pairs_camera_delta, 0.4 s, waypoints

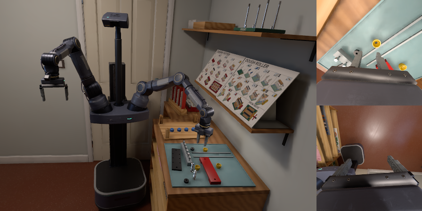R -596 -40 1139, -6 93 37, -96 5 -28, 110. L 290 249 1309, -6 93 37, 78 27 -56, 42. Base. Camera 772, 7 -93 -37

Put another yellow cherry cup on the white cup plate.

R: position x=+1 y=+2 z=-3 rotation rx=+0.1 ry=+0.0 rz=+0.0 | L: position x=+0 y=+3 z=-2 rotation rx=+0.1 ry=+0.0 rz=+0.1 | base forward=+0 left=+0 turn_left=+0.0
